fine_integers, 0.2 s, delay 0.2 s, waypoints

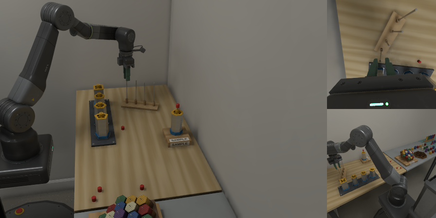R 550 353 965, 0 0 -100, 23 -97 0, 21. Base. Camera 391 -1177 1672, 20 84 -50, 98 -21 4
54968,35276,96532,31162,3579,2,2097,0,0,0

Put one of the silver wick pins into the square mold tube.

54954,35344,94657,31191,3473,18,0,-30,-25,1
